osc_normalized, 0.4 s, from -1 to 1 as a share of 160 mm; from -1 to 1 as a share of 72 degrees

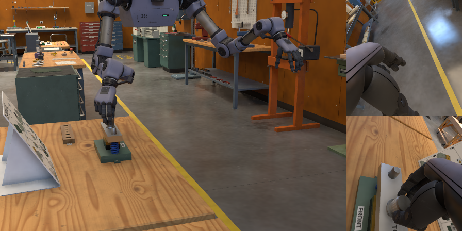R 515 -439 139, 0 1 -100, 77 -64 0, 22, tips 15 26 124, 22 64 125, 5 62 126, -11 40 59, -27 38 54. L 593 425 293, 0 0 -100, -100 0 0, 96, tips 15 12 123, 26 -105 124, 5 -106 125, -16 -106 122, -40 -102 103. Base. Camera 2068 -1018 571, -85 47 -25, 49 87 -1

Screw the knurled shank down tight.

[0.002, -0.003, -0.002, -0.001, -0.002, -0.633, 0.86, 0.000, 0.000, 0.000, 0.000, 0.000, 0.000, 0.000, 0.000, 0.000, -0.001, 0.011, -0.020, -0.001, 0.011, -0.019, 0.000, 0.000, 0.000, 0.000, 0.000, 0.000, -1.00, 0.000, 0.000, 0.000, 0.000, 0.000, 0.000, 0.000, 0.000, 0.000, 0.000, 0.000, 0.000, 0.000, 0.000, 0.000, 0.000, 0.000, 0.000]
